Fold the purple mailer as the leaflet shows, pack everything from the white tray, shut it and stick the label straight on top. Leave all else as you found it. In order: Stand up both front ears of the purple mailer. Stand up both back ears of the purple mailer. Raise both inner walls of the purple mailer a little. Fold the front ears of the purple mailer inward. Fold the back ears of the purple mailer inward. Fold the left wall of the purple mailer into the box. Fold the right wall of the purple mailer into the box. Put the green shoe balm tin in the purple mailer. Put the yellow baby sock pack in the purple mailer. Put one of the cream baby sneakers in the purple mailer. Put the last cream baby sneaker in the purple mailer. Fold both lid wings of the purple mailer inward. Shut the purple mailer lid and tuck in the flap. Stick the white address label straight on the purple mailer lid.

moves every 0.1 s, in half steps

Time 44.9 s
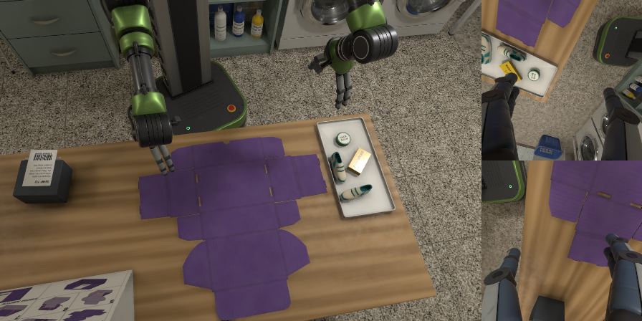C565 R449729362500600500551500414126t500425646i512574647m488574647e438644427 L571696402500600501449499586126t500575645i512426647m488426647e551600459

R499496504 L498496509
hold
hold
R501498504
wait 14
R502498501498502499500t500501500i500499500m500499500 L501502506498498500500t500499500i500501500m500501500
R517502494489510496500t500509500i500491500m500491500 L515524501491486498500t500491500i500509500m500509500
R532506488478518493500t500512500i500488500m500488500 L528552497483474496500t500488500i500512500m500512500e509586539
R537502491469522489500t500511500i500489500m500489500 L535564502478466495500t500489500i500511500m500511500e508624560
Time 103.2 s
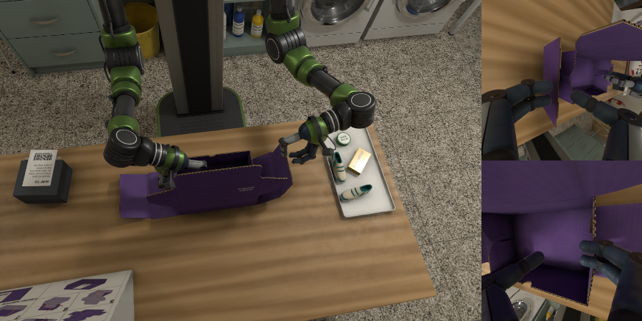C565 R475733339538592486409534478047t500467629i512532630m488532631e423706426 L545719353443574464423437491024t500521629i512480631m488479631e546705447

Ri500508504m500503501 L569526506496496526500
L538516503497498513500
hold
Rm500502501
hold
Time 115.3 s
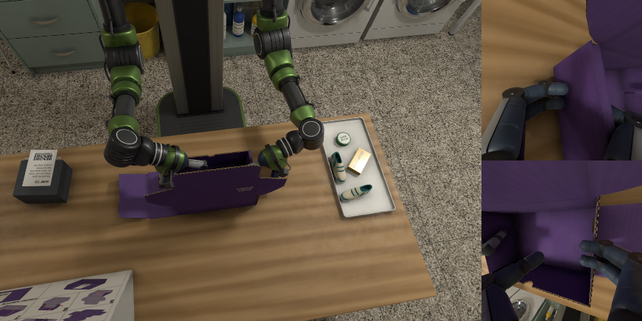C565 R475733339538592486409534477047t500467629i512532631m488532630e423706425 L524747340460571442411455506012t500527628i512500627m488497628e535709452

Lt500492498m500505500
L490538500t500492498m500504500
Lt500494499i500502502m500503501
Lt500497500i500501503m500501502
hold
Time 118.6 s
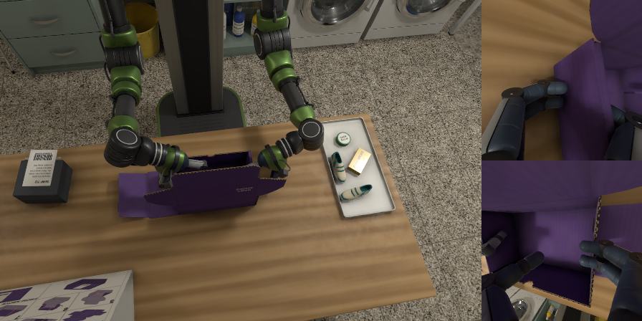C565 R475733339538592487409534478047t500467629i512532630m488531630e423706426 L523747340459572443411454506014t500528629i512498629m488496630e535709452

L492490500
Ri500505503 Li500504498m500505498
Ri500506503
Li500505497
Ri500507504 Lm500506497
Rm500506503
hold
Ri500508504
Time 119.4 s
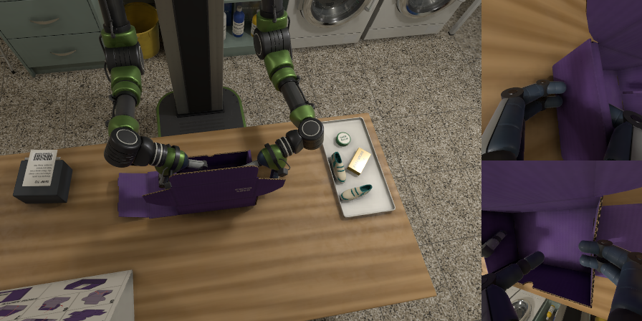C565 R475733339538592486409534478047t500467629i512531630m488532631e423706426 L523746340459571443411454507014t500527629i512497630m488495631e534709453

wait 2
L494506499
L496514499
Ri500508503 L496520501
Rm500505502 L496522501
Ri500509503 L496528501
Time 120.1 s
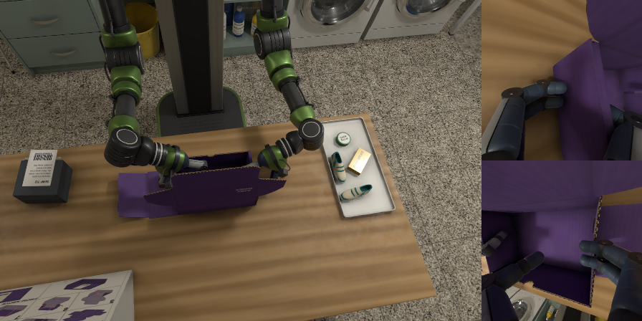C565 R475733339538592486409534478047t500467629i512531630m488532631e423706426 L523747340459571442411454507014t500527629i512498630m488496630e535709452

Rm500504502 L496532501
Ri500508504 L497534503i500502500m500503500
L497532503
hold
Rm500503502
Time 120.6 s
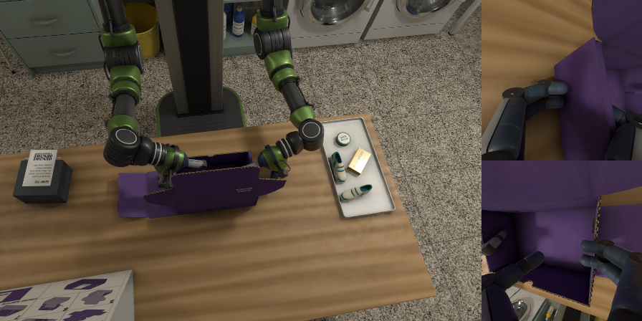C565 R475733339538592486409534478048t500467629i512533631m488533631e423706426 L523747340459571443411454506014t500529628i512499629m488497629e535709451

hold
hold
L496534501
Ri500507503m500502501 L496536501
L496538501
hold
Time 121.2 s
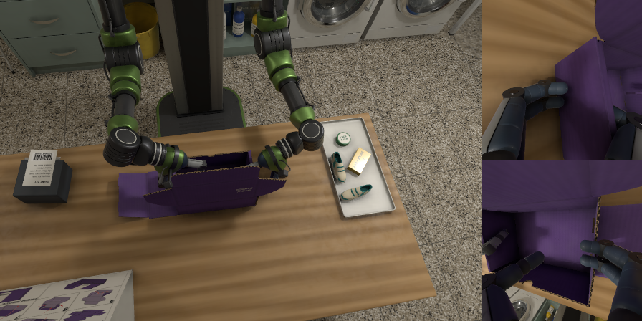C565 R474733339538591486409534477048t500467629i512533631m488533631e423706426 L523748340459571443412454506015t500530628i512499629m488497629e535709451

Ri500506503m500502501
hold
Rm500502501
hold
Rm500501501
Ri500506503
Lt500496500m500502500
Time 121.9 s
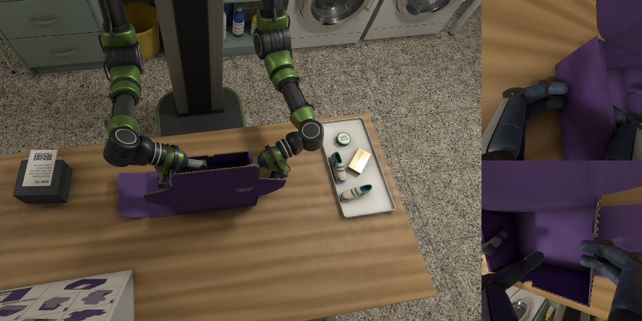C565 R474733339538591486409534477047t500467629i512532631m488532631e423706426 L523748340459572443411454505015t500530628i512499629m488497629e535709451

Lt500499500m500501500
Lt500501500i500499500m500499500
Rm500502502 Lt500501501i500497500m500498500
Lt500501503i500496500m500496500
Lt500501505i500495500m500495500
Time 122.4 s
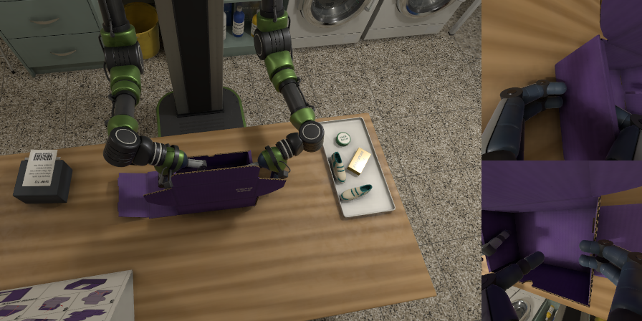C565 R474733339538591486409534478047t500467629i512532631m488531631e423706426 L523748340458571444412453506024t500537630i512497629m488494629e535708451

Rm500503502 Lt500508516i500480501m500479501
Lt500509517i500474501
Rm500504501 Lt500505515i500477501m500481501
Lt500494509i500485501m500483501
Ri500506502 L502536500t500488506m500485501
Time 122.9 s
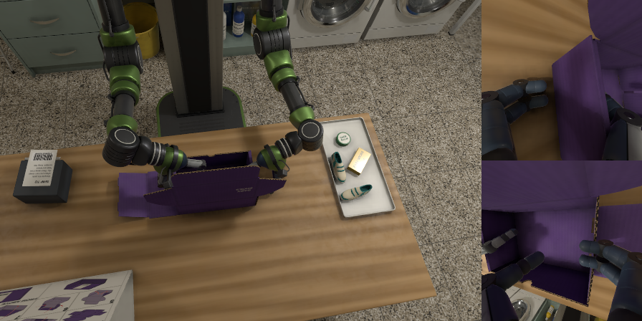C565 R474733339538591486409535477047t500467629i512532631m488531631e423706425 L522747340458571444412453506067t500555647i512470630m488472630e535708451

L504530499t500485504m500487500
Rm500504502 L506524499t500484502
L506516499t500485501
L506508499t500486500m500497501
L505500503500500500500t500489499m500503501
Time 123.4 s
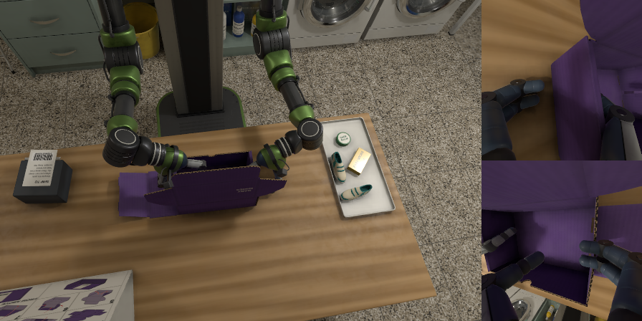C565 R474733339538592486409534478047t500467629i512532630m488532630e423706426 L522746340459572443411454506061t500543649i512468631m488461630e534709452

L504492507508500498500t500492498m500506501
L500486516519500493500t500496498m500506500
L495480522527500494500t500499498
Ri500508504 L494484520523498494500t500504499
L495490512t500505497
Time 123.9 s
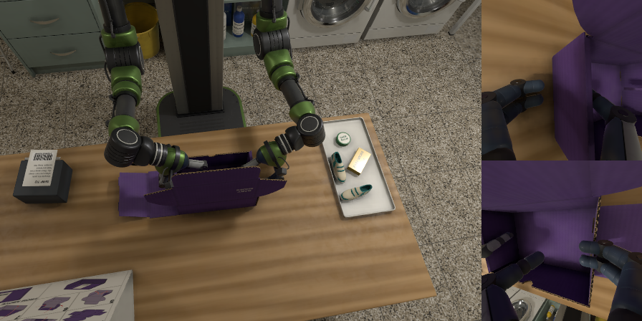C565 R475734339538592486409534478047t500467629i512531630m488532630e423706426 L523744343463580453410457499054t500539646i512468631m488467631e534709452

Lt500503495
Rm500505502 Lt500499492
Lt500497492
Lt500495491
Ri500509504 Lt500494491
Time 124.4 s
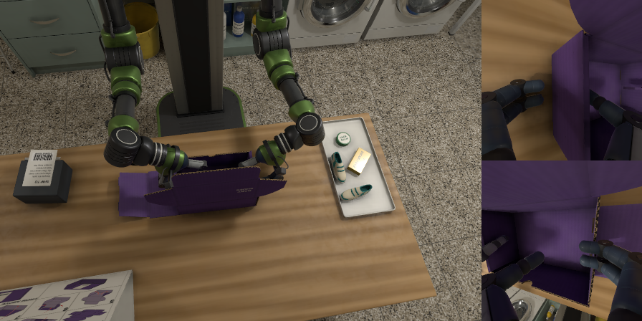C565 R475733339538592486409534478047t500467629i512531630m488532630e423706426 L522744344463581454410457498052t500537635i512468631m488467631e534709452

Ri500509505m500504503
L498502500
L498504500t500499498
hold
Rm500503502
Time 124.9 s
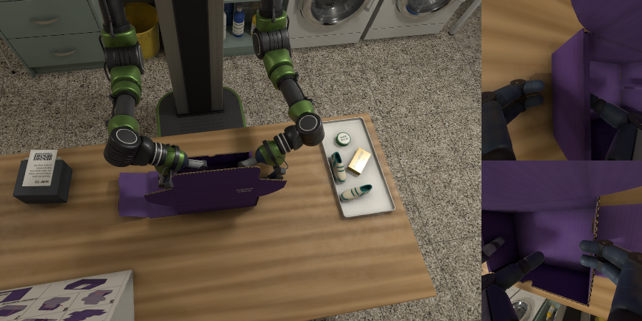C565 R475733339538592486409534478048t500467629i512532631m488533631e423706426 L522744344463581454410457498048t500533629i512468631m488467631e534709452

hold
hold
R498496500501500494500t500508500i500494501m500492500 L498496500506500490500t500492500i500509500m500509500
R491472498497502495500t500512500i500489500m500488499 L497492503514498480500t500497500i500502500m500502500
R466456496493504497500m500489499 L493488506518498473500t500492497i500506498m500506498
R434446497490504500500t500505500i500494499m500494499 L494486510520496471500t500495500i500505500m500505500
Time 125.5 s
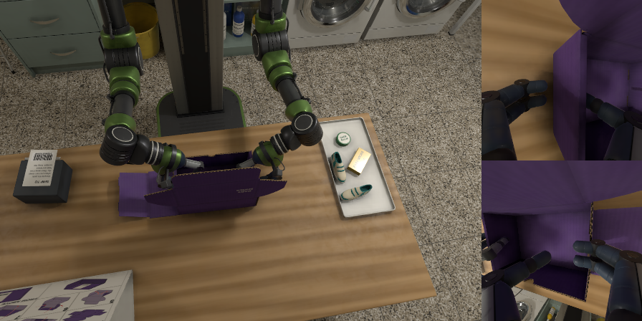C565 R473731338538591485409535479029t500477629i512524631m488523631e422707426 L522744344470586459407465495039t500528629i512473631m488472630e533709451

R400460501489504507500 L493486512520496471500m500505500
R377480502490504511500t500505498i500496498m500496498 L495486512519496469500t500497502i500504501m500504501
R366498499491504514500t500502499i500498499m500499499 L494486510519496469500t500497501i500504500m500505500
R361510496493504514500t500504498i500496499m500497499 L493488506519494469500t500493497i500505498m500505498
R360522492495504512500t500498501i500500501m500500501 L493488506520494471500t500498500i500502500m500503500
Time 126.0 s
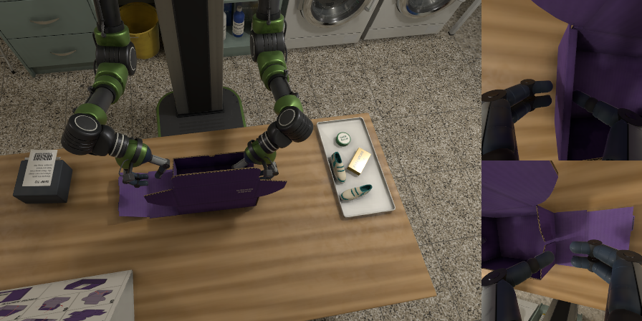C565 R447727337531592477406527479020t500482628i512519630m488519629e416708428 L521741346492596472401488489023t500520628i512480630m488480630e531708448

R362534491496502509500 L494490508518496473500
R366546490 L497490507514498480500
R374550491 L499494504507498488500
R410538494 Lt500501500
R450522497
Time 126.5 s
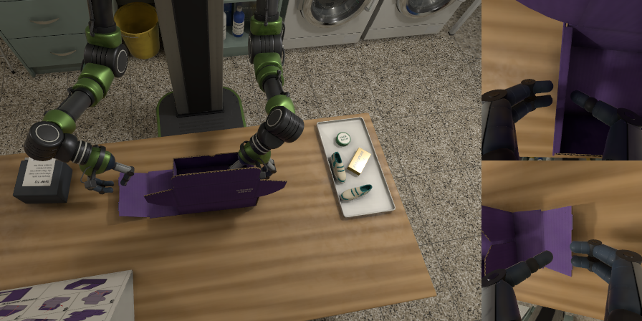C565 R423735335529593475405524479023t500479629i512519631m488520630e409707428 L521740347503598479401500486024t500521630i512480631m488480630e529707445

hold
hold
hold
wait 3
L501498504
R502500501 L503498505
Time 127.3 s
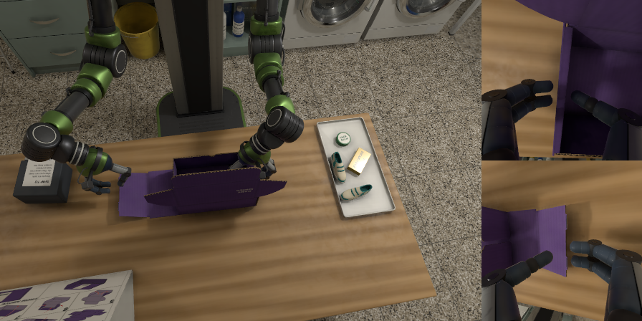C565 R422736335528593475405523479023t500479629i512519631m488520630e408707427 L521740347503598479401500486024t500521629i512480631m488480630e529707444

hold
hold
hold
hold
R502508501 Lt500495500i500505500m500505500
R505520503
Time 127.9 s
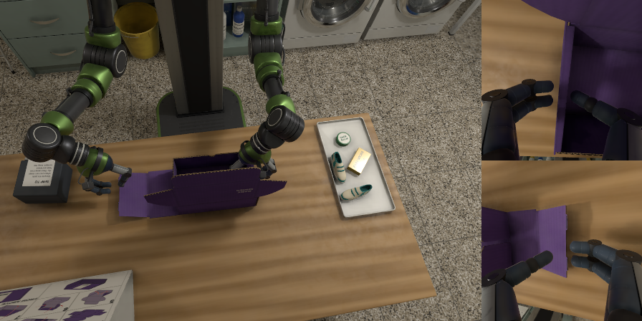C565 R422737334528593475405523479023t500479629i512519631m488520630e408707427 L521740347503598479401500486020t500519629i512482631m488482631e529707445

R507528504500502500500 Lt500495500i500505500m500505500
R509530504 Lt500495500i500505500m500505500
R509526504 Lt500495500i500505500m500505500
R511522504 L500500502t500495500i500505500m500505500
R511518504 L498506500t500495500i500505500m500505500
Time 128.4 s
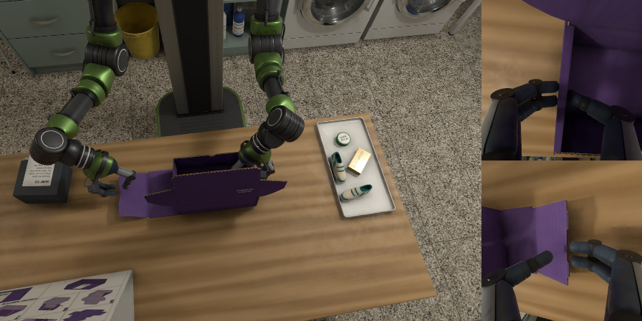C565 R424742335528593475405523480023t500479629i512519631m488520630e409707429 L521740347503598479401500486008t500513630i512488631m488488631e529707445

R511516504 L496512501t500499500i500501500m500501500
R511512504 L496514501500502500500t500493495i500505497m500505497
R511510504 Lt500487490i500510494m500510494
R513506503 Lt500483487i500514492m500514492
R513502503 Lt500485489m500513493
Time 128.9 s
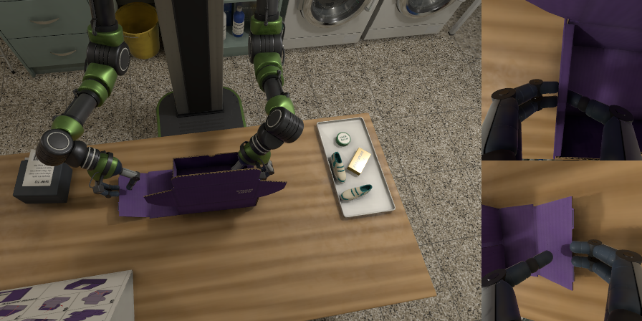C565 R426744335528593475405523480024t500479629i512519631m488521631e410708430 L521741347503598479401500487004t500510628i512489630m488489629e529707445

R519486504
R528472506
R538462505
R547460507m500495500
R555464508m500493499
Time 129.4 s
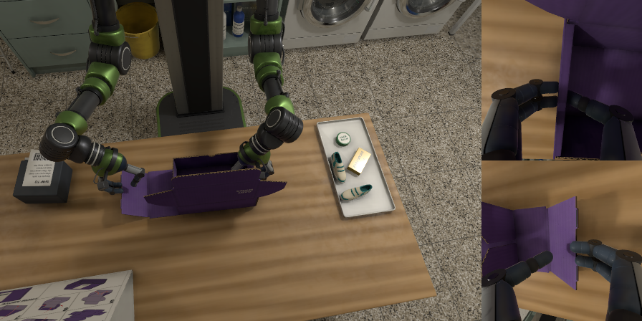C565 R431738336527593475405523480026t500479629i512519631m488526631e411708430 L521741347503598479401501487004t500510628i512489630m488489629e529707445

R560474509m500491499
R555496514503498493500m500491500
R545516518501496487500i500501500m500491501
R531526517i500503502
Rm500494500
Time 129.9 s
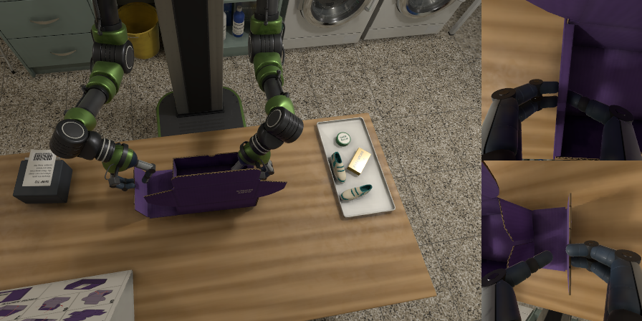C565 R439735337531592474406526479020t500479629i512514623m488518631e413708431 L521741347503598479401501487004t500510628i512489630m488489629e529706445

Ri500507507
R509522510505500497500i500509508m500498500
Ri500511510m500499500
Ri500513512m500501500
Ri500515513m500502500
Rt500504500i500506512m500499500
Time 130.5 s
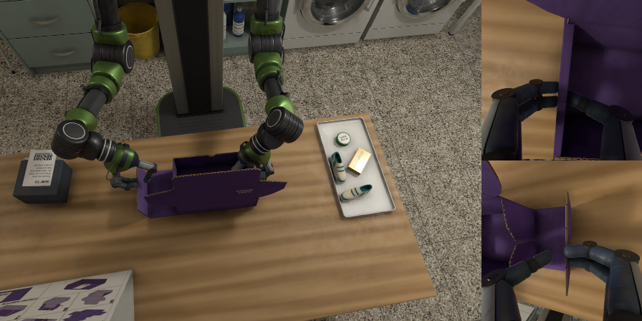C565 R440736338532591475406527479018t500479629i512512621m488516630e413709431 L521741347503598479401500487004t500510628i512489630m488489629e529707445

Ri500504510m500499500
Rt500504500i500503509m500499500
R502518508t500504500i500504509m500501500
Rt500504500i500503502
Rt500504500
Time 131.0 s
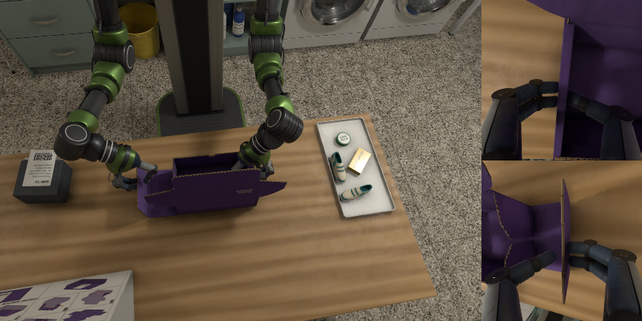C565 R440738338533592476406528479013t500485629i512514630m488516630e414709432 L521741347503598479401501487004t500510628i512489630m488489629e529707445

Rt500504500
Rt500504500
Rt500504500
Rt500504500
Rt500504500
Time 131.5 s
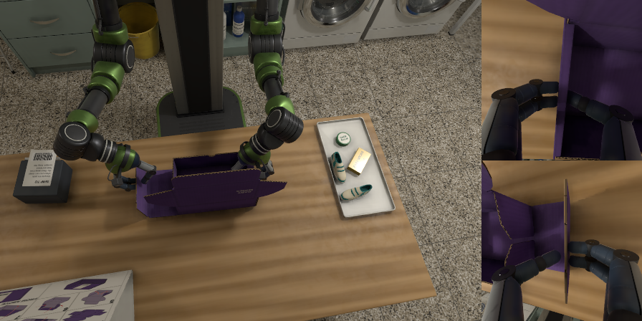C565 R440738339533591476406528479009t500491629i512517630m488517631e413709432 L521741347503598479401501487004t500510628i512489630m488489629e529707445

Rt500501500m500499500
Rt500504497i500495498m500495498
Rt500508493i500491496m500491496
Rt500513489i500488493m500488493 Lt500486491i500514492m500514492
Rt500510492i500490495m500491495
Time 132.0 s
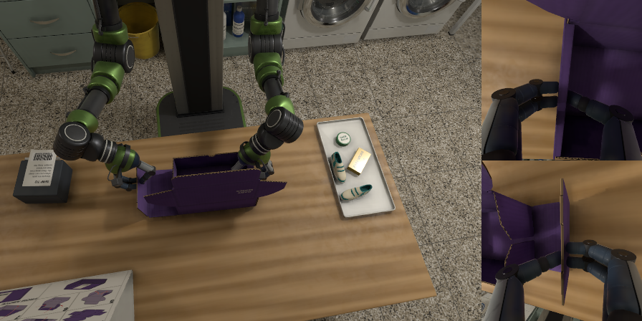C565 R440738338533591476406528479000t500496626i512513629m488512629e413709432 L521741347503598479401501487004t500510628i512489630m488489629e529707445

Rt500511493i500489496m500490496
R502498501i500489496m500490496
hold
R504496501i500489495m500490495
hold
hold
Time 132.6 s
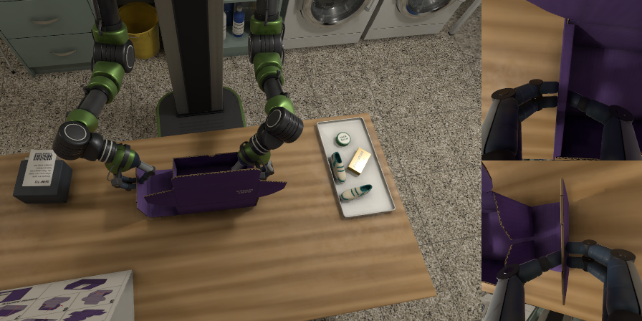C565 R440738338532592476406528480000t500497626i512513629m488512629e414709432 L521741347503598479401501487004t500510628i512489629m488489629e529707445

R503496503
hold
hold
hold
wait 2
R509494502499500506500
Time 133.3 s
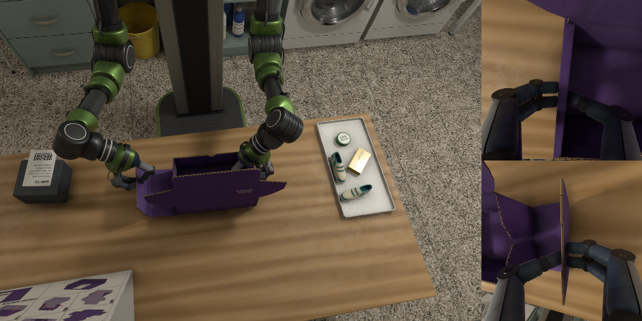C565 R440737339532592476406528480000t500497626i512513629m488512629e414709432 L521741347503598479401501487004t500510628i512489629m488489629e529707445

R521486503497506523500
R534476504495510540500
R545466506493514551500
R553460506492516555500
R557458507492518555500
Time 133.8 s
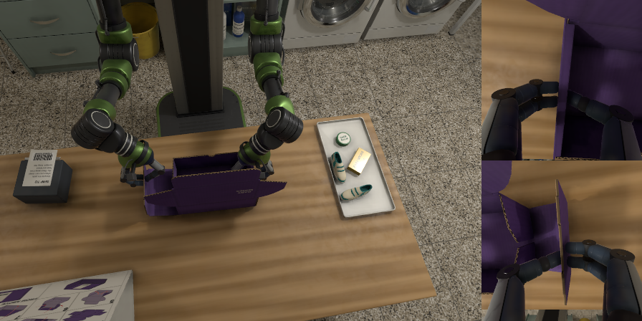C565 R445733339506596472401502485000t500496627i512513629m488513629e418709433 L521741347503598479401501487004t500510628i512489629m488489629e529707445

R563458508491518556500
R570458508491518556500i500490494m500488493
R576462509492518553500
R585466511492516545500
R591476511494512534500
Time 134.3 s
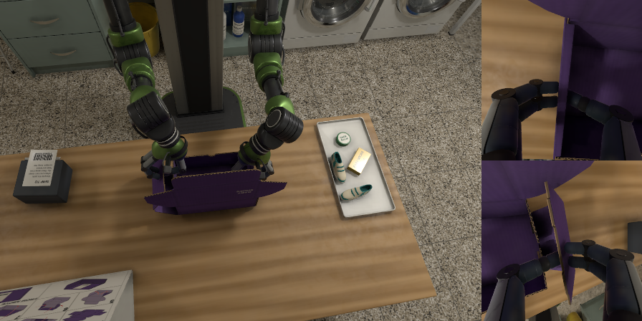C565 R457726340467589469406465498000t500496627i512512629m488515630e429707430 L521741347503598479401501487004t500510628i512489629m488489629e529707445

R593486513496508526500
R589498512498506517500
R578510510497506515500t500510492m500484493
R548518505497506513500
R500524500497508513500
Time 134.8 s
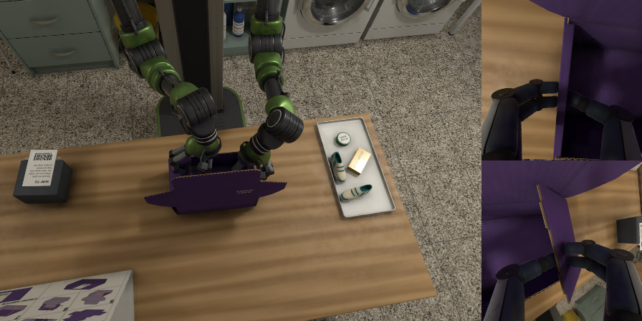C565 R473724343452582468413450502002t500495628i512512629m488517629e440704427 L521741347503598479401500487004t500510628i512489629m488489629e529707445

R458532496497508513500t500512491i500491496m500485494
R432542491498506511500
R432542491
R454530495499504502500t500513490i500492496m500482493
hold
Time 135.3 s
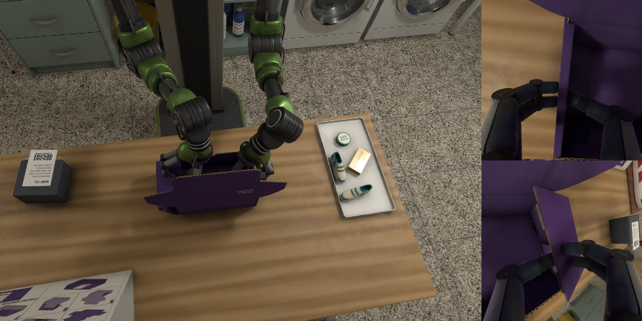C565 R464729341445577469418444505004t500494628i512512629m488518630e437705429 L521741347503598479401500487004t500510628i512489629m488489629e529707445

hold
Lt500487492i500514491
hold
hold
R498492499501496479500t500507494i500495498m500489496
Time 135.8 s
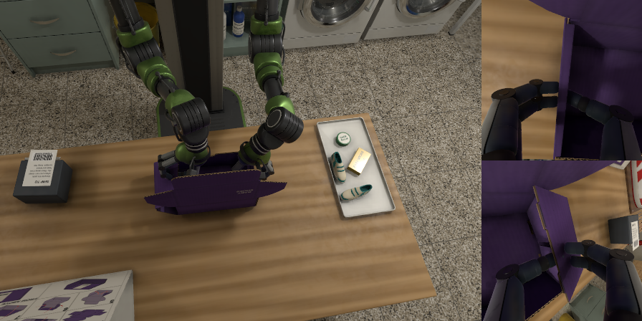C565 R462730341444577469418443506003t500494628i512512629m488518630e436706429 L521741347503598479401500487004t500510628i512489629m488489629e529707445

R493480497505490460500t500501500i500499500m500499500
R485472495506486445500t500499500i500501500m500501500
R478472493507484441500t500497500i500503500m500503500
R472474494506484439500t500496499i500504500m500504500
R466478496506482439500t500489500i500507500m500507500
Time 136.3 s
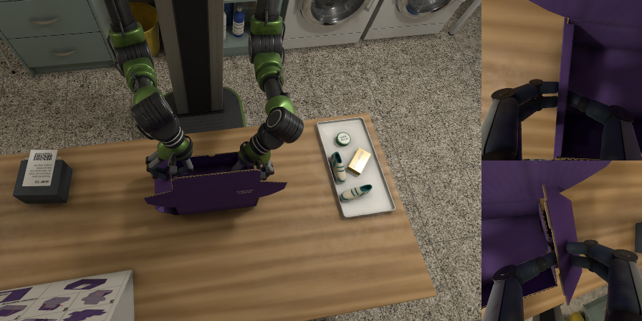C565 R459726340478593469403475494010t500491628i512515629m488521630e429707430 L521741347503598479401500487004t500510628i512489629m488490629e529707445

R462480497508482438500t500488501i500509501m500505501
R460482497508482438500t500490501i500509501m500501500
R458484496509482440500m500497500
R456488496507482441500i500501501m500495500
R454492496507482441500i500497500
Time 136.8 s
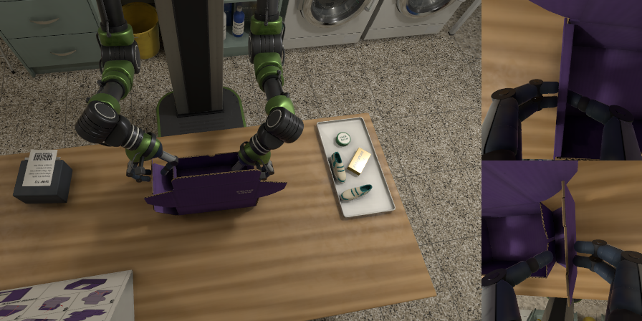C565 R452723339521594475403517482026t500479629i512524630m488522630e419708429 L521741347503598479401500487004t500510628i512489629m488490629e529707445

R454492496506484439500i500495500
R455484494509492442500
R457474492511502444500i500498500
R454472488514508445500
R445478486516510447500
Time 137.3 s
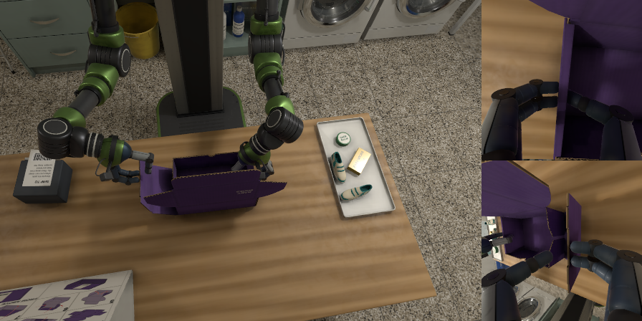C565 R444719338557580482418554482024t500479629i512520630m488520630e412707427 L521741347503598479401500487004t500510628i512489629m488490629e529707445

R426502484511508452500
R414522483507506461500
R429526488502504475500
R457516494
R483506498501502496500
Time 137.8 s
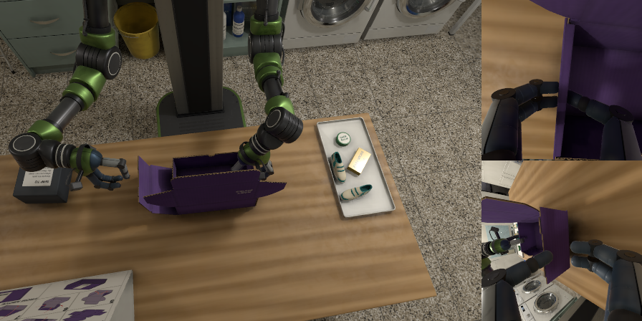C565 R432722335573567483431572488024t500479629i512520630m488520630e405705425 L520741347503598479401500487004t500510628i512489629m488489629e529707445

hold
hold
R502500501500500500500
hold
R502506501
R507540504
